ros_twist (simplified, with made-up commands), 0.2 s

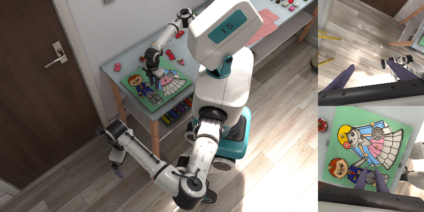R 405 -150 57, -1 -3 -100, -92 40 0, 27. L 349 405 266, 0 0 -100, 0 -100 0, 128. Base. Camera 83 754 1304, 17 -52 -84, -96 -28 -2

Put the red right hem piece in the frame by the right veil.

right_twist: {linear: {x: -0.011, y: -0.270, z: 0.001}, angular: {x: -0.13, y: 0.02, z: -0.07}}
right_gripper: {position: 0.027}
left_twist: {linear: {x: 0.000, y: 0.000, z: 0.000}, angular: {x: 0.00, y: 0.00, z: 0.00}}
left_gripper: {position: 0.128}
cmd_vel: {linear: {x: 0.000, y: 0.000}, angular: {z: 0.00}}
